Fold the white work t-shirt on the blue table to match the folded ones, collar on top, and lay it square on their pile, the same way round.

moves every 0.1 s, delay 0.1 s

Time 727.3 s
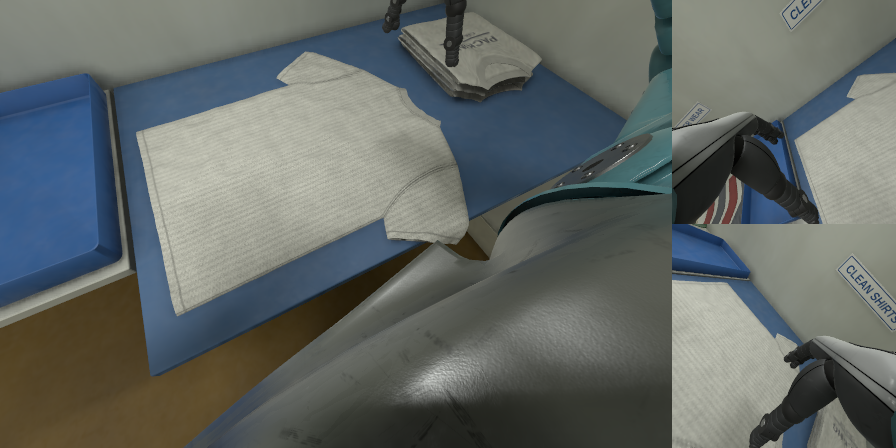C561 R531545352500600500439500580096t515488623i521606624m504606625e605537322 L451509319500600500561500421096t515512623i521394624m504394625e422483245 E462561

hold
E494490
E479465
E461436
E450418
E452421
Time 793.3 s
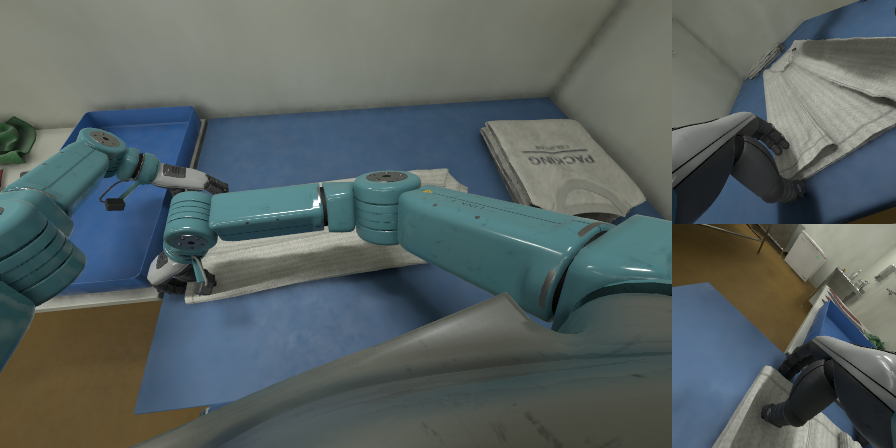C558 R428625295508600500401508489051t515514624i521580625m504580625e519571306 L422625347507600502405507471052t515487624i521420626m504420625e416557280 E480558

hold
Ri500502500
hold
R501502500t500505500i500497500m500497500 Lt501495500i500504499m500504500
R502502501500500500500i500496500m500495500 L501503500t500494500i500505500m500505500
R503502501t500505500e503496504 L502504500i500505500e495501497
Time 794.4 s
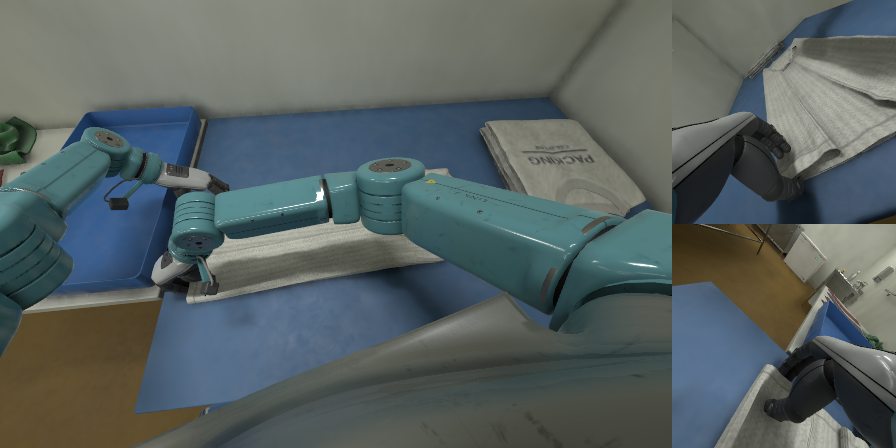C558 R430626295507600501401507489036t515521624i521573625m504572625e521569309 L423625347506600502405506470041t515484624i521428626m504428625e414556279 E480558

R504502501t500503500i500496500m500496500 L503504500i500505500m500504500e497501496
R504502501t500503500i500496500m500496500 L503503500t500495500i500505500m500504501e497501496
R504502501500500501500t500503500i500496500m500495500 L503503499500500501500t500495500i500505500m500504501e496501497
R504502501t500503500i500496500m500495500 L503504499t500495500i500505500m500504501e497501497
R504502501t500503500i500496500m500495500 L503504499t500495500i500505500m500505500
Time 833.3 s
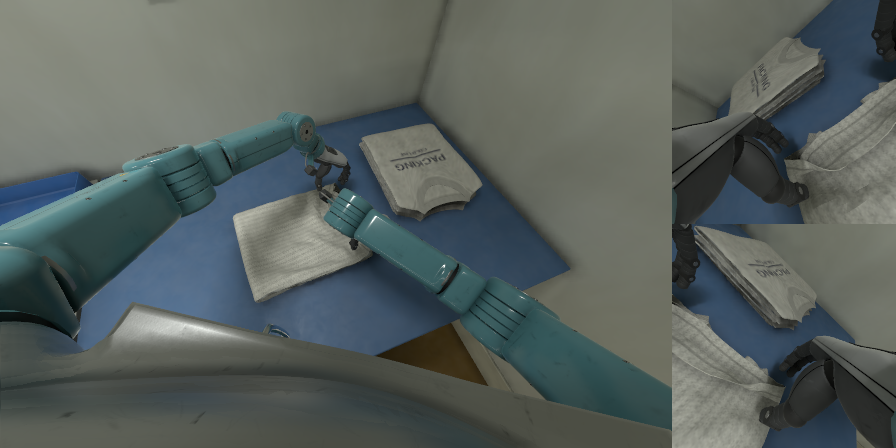C558 R521640328485599499590514541060t515510624i521584625m504585625e561591271 L498640377488599493413487452060t515491624i521416626m504416625e441568315 E512558

R500507501e501497504 L502507499
R500508500 L501509499
R500509500499500499500 L501510500
R500511500 L501511500500501500500
R499511501499499500500e499498503 L502512500
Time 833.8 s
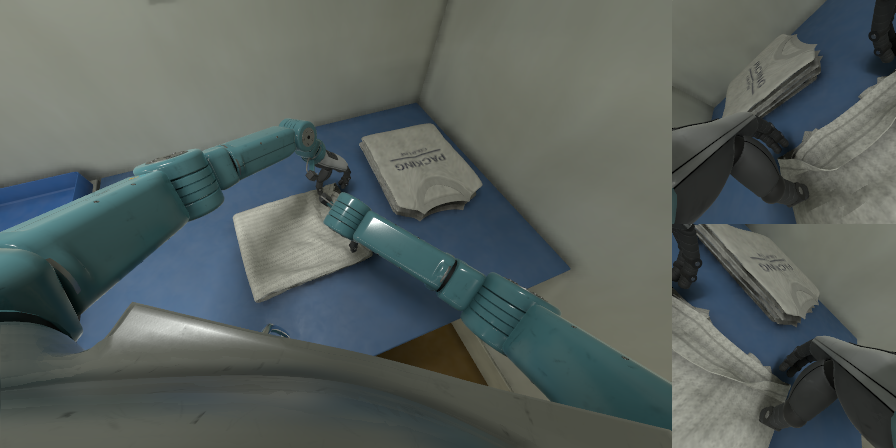C558 R521644328486599498590514541060t515510624i521584625m504585625e561590272 L498643376488599493413486453060t515491624i521416626m504416625e444570315 E512558

R500511500e501496504 L501512500
R501510500e500497503 L501511500
R500508500500500500500e500498503 L500509500
R499507500e500498504 L500508499
R499505500e500497503 L500506500
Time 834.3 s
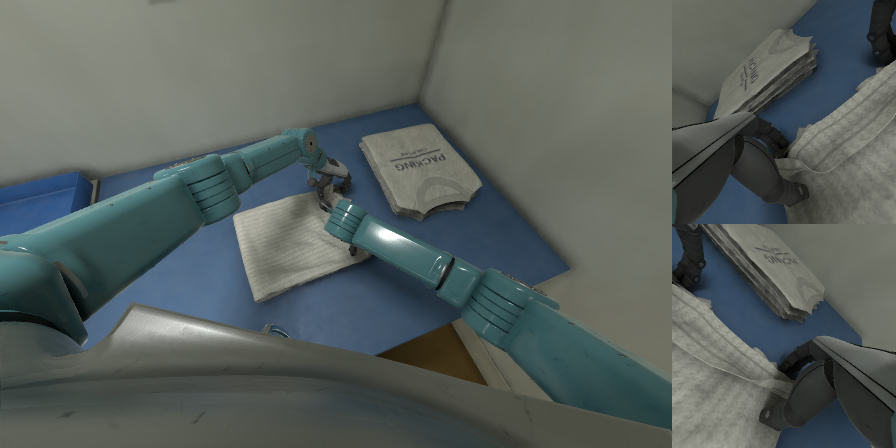C558 R521650328486599496590514541060t515509624i521584625m504585625e561589273 L499650376488599493412487454060t515491624i521416626m504416625e450571313 E512558

R500504500e500497503 L499505500
L499505499
R500504500m500500501 Li500498500
Lt500499500
Lm500499500
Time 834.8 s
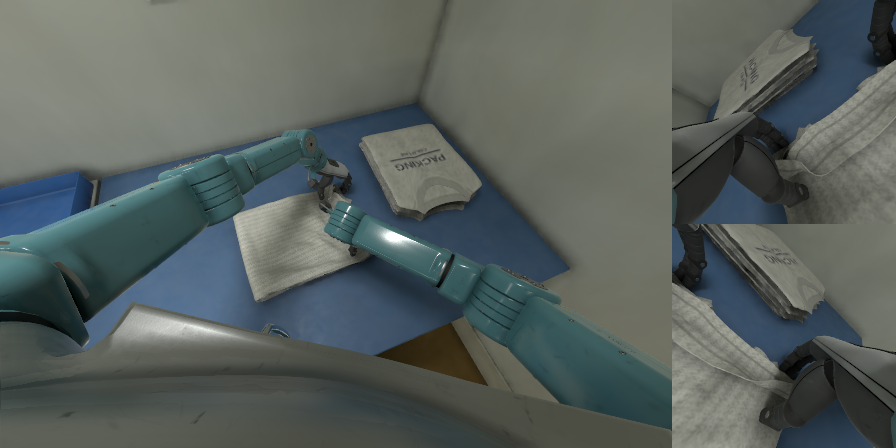C558 R522650329487599497590513541060t515509624i521584625m504584625e561588275 L499650377489599494412488454060t515491624i521417625m504416625e452571313 E512558

Rt500503500i500497500m500497501 L498505499499500502500t500497500i500502500m500502500
R499504499499500502500t500505500i500495500m500495501 Lt500495500i500505500m500505500
R497504499498500503500i500495500 L496504498498500503500t500495500
R496504498t500505500i500495500m500495500 L495504498498500504500t500495500i500505500m500505500
R496504498499500503500t500504500i500495500m500495500 L494504497t500495500i500505500m500505500
R496504498498500503500t500504500m500495500 L494505497498501503500i500505500m500505500
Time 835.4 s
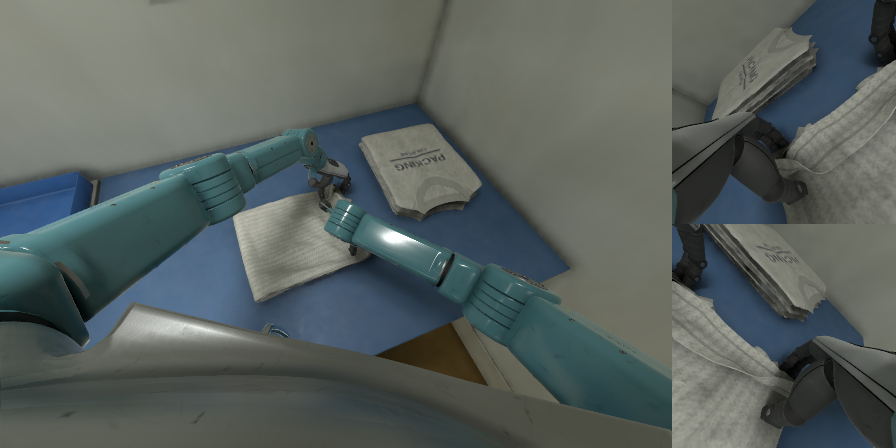C558 R521650329485599496590515541052t515513624i521580625m504580625e561588275 L499650377487599493413485454052t515487624i521419625m504421625e453570313 E512558

R496504498498500503500t500504500i500495500m500496500 L495505498498501504500t500496500i500505500m500505500
R496504497498500503500t500504500i500495500m500496500 L495505498498500504500t500496500m500505500
R497504497498500504500t500504500m500496500 L494505497498500504500t500496500i500505500m500505500
R496504497498500504500t500504500i500496500m500496500 L493505497498500504500t500496500i500504500m500505500
R496504497497500504500t500504500i500496500m500496500 L494505497498500505500t500496500i500504500m500505500
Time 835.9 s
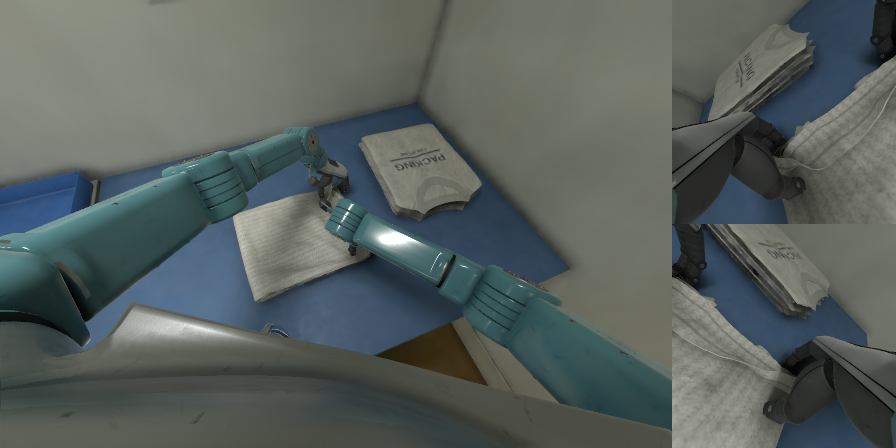C558 R519650328481598495589519541041t515518624i521575625m504573625e562588275 L497650376484598491413481455041t515482624i521424625m504428625e454570314 E512558

R496504498497500504500t500504500i500496500m500496500 L494505497498500505500t500496500i500504500m500505500
R497504498497500504500t500505500i500496500m500496500 L494505497497500505500t500495500m500505500
R497504497497499505500t500505500i500497500m500496500 L494505497497500506500t500495500i500504501m500505500
R497504497497499505500t500505500i500497501m500496501 L495505497497500506500t500495500m500505500
R497504498497500505500t500505500i500497501m500496501 L495505496498500505500t500495500i500503501m500505500
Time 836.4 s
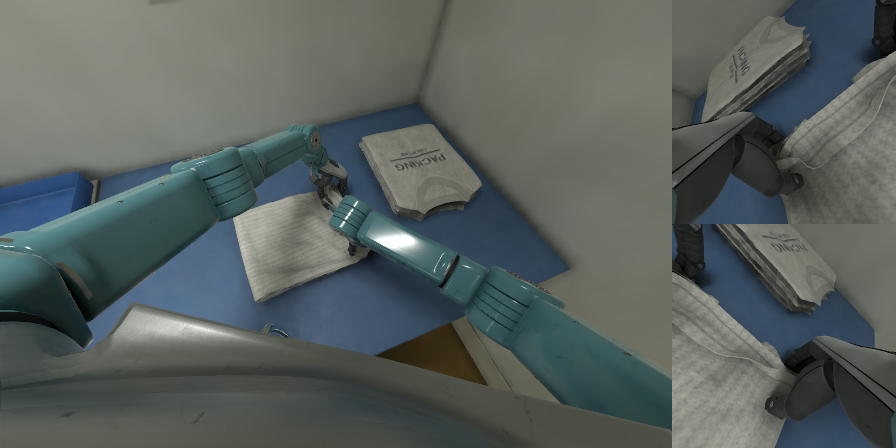C558 R518650327475596492588526540029t515524625i521569625m504567625e563589274 L496650375478597488414475455029t515477625i521429625m504436625e459568314 E512558

R497504498497500504500t500505500i500497501m500495500 Lt500495500i500504500m500505500
R496503497498500503500t500505500i500496501m500494500 L494505497t500494500i500504500m500505500e492504502
R496503497t500505499i500496500m500494499 L493504497499500502500t500494500i500504501m500506500e483506502
Rt500506500i500495500m500494500 Lt500493500i500503501m500506500e486505501
Rt500506500i500494500m500494500 Lt499493499i500504500m500507499
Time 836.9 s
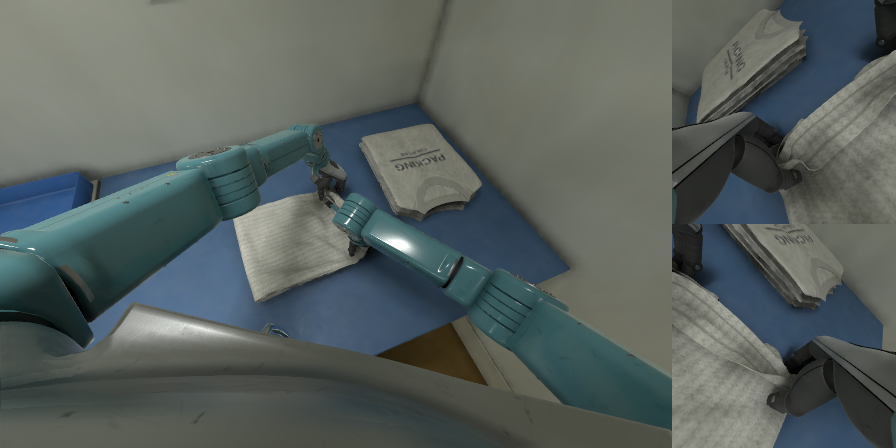C558 R516650326470595490586532539017t515529625i521562626m504560626e564589273 L495650374474596486415471456018t516472625i521436625m504441626e459567314 E512558

R499502499m500494500 Li500506500m500507499
Rt500502499i500494500m500493499 Lt499497499i500506500m500508499
Ri500493500m500492499 Li500506500m500507499
Ri500493500m500492499 Li500507499m500507499
Ri500492499m500492499 Li500507499
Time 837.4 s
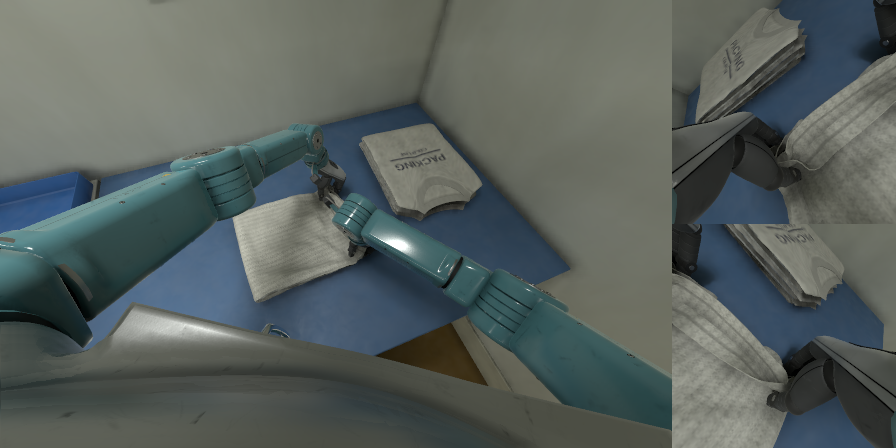C558 R516650326469595489586532539012t515529625i521557626m504555627e564589273 L494650374474595486415470456010t516470625i521442626m504448627e458567314 E512558

Rt500506499m500496498 Li500507499
Rt502521495i499487495m501492496 Li500507499m501503498
Rt504535487i498479490m501488493 Li500507499
Rt505544480i497473486m502485491 Lt500485496i499507497m501505497
Rt506543479m502485491 Lt502470490i498515493m501510495
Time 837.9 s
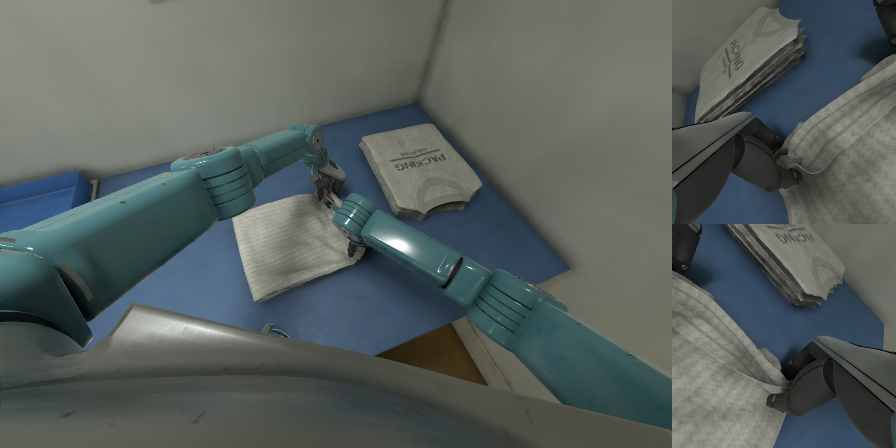C558 R516650326469594489586533539007t515528625i521551626m504551627e563589273 L494650374473595486416470456008t516473626i521448626m504451627e458567314 E512558

Rt506543479 Lt504458482i497523488m501514492
Rt506544479i497474486m503485492 Lt505457480i497524487m501515491
hold
Lt505458479i497525486
Lt505458479
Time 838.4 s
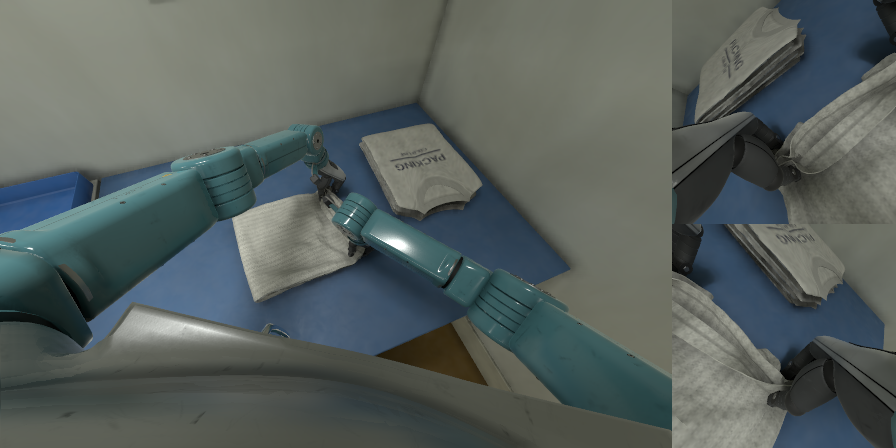C558 R516650326469594489586533539004t515530625i521548625m504549626e564589273 L494650374473595486416470456004t516469625i522450625m504451626e458568314 E512558

Rt506545479
Lt505458479
hold
Ri496474485m502484490
R500501499 L499500500
R500499499 L498497500500500499500
R500495499499499499500 L498494500501500498500
R499491499m502485491 L498490500
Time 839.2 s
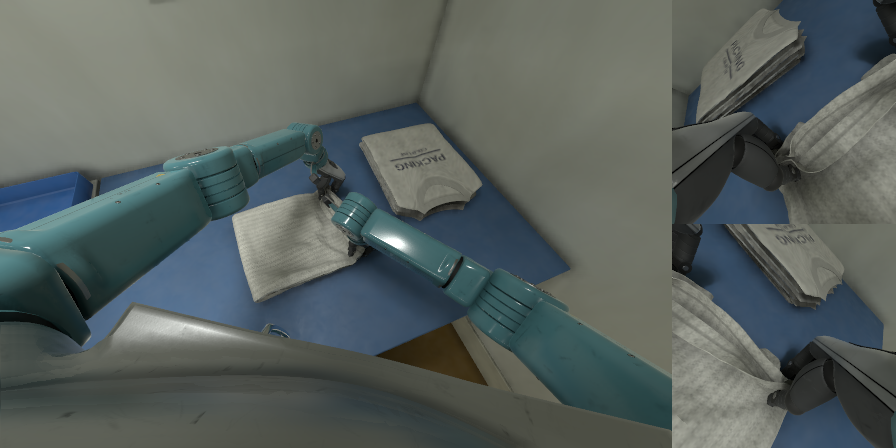C558 R516649326469594489586533539004t515530625i522549625m503549626e564589273 L494649373474596486415470456004t515469625i521450625m503451626e455568314 E512558

R498486499500499500500 L497486499501499498500
R497482499 L498482499501499497500
R497481499500498500500 L497481499502500497500
R497481499 L497481499502500497500
R498482499e502494506 L497481499501499497500
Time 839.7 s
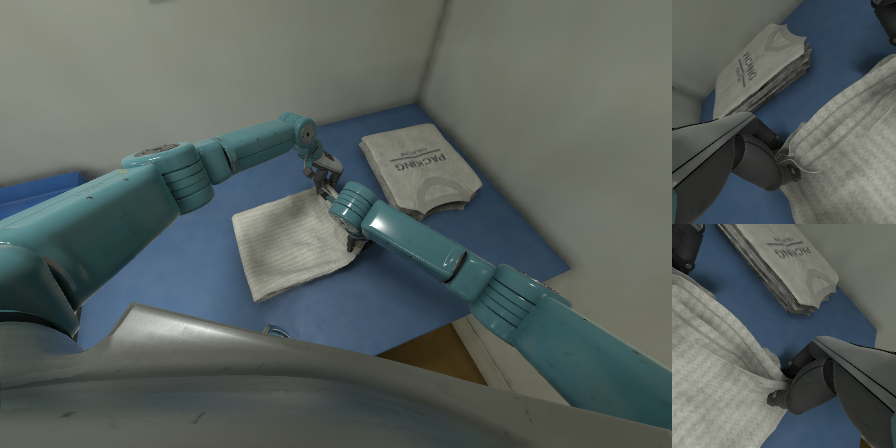C558 R514641325470594488585533542004t515530625i522549625m504549626e564588274 L493641373478597489414475455003t515469625i521450625m503451626e441567316 E512558

R497482499500499500500e502493507 L498481499501499497500
R497483499500498500500e502493506 L498483499501500497500
R498485499e502493506 L498486499501500498500
R499489499499499500500e503493506 L499489499
R499493499e503494506 L500492500500499499500
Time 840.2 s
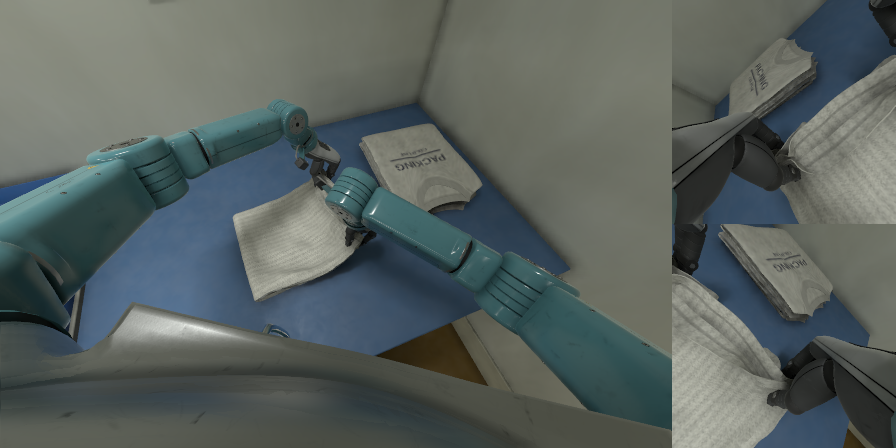C558 R513632325470595488584532544004t515530625i522549625m504549626e565584278 L492632372483598491414480453003t515469625i521450625m503451626e432565316 E512558

R499495500e502496504 L500495500
R500498500e501498501
hold
L500500500
hold
hold
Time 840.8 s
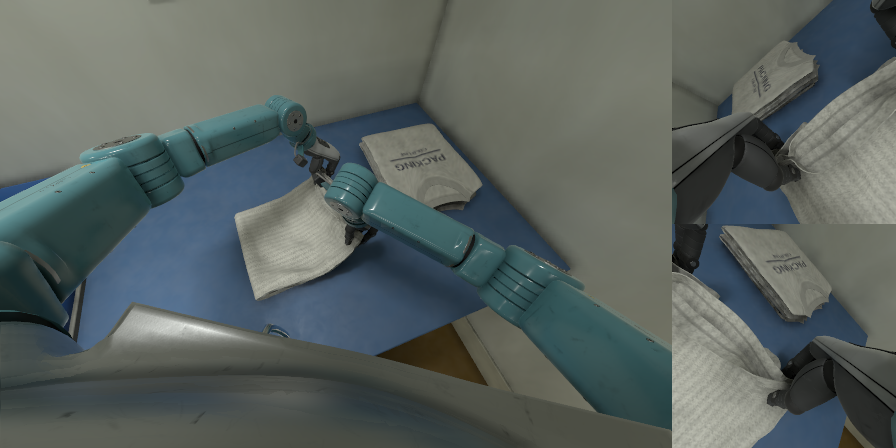C558 R513630325470594487584533544004t515530625i522549625m504549626e566582279 L492630372484598490414481453003t515469625i521450625m503451626e430564316 E512558

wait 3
R500498500499498499500 L500498500501500500500
R500495500498497499500e501492507 L500495500501500499500
R501493500499496499500e504490508 L499493499
R502492500500496499500e506491507 L499491499500499499500
R502489499500495499500e506490507 L500489499501498499500
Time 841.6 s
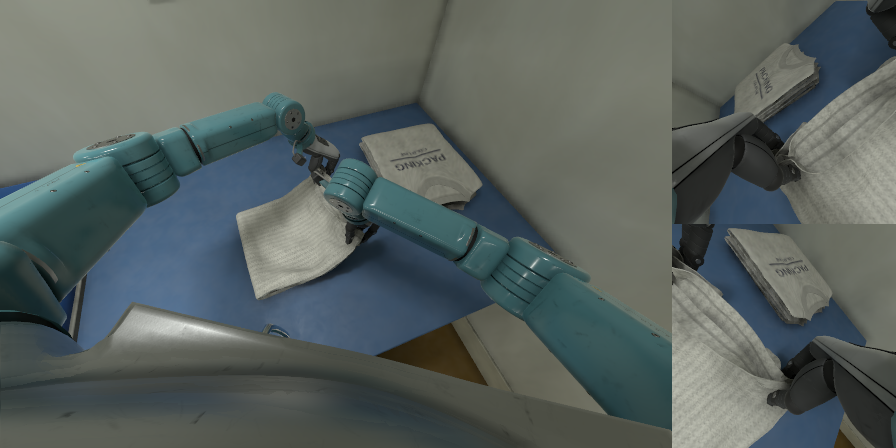C558 R513628325472595484582532547004t515530625i522549625m504549626e567580281 L491628372485598491414482453003t515469625i521450625m503451626e429564316 E512558

R502487500500494499500e507489508 L499488498501498499500
R503485500501493498500e508485509 L498486498501497498500
R503484500501493498500e510482510 L498484498501497498500
R504482501501492498500e511479511 L499482498501496498500
R505481501501491498500e511477511 L499481497501496498500
